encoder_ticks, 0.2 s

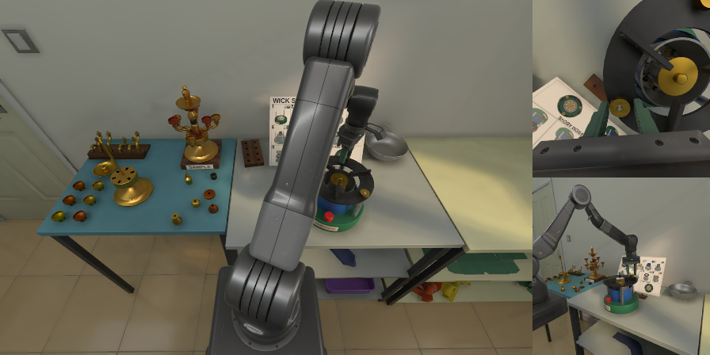R joints 24 49 74 0 57 107, 554 -288 972, 0 0 -100, -76 65 0, 37. Torso joints 535. Base. Head 0 48. Camera -89 -1 1575, 67 0 -75, 0 -100 0
2316,2606,2890,2045,2696,3266,37,535,0,0,2048,2049,2595

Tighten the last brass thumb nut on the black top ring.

2316,2606,2890,2046,2697,3267,35,535,0,0,2048,2049,2595
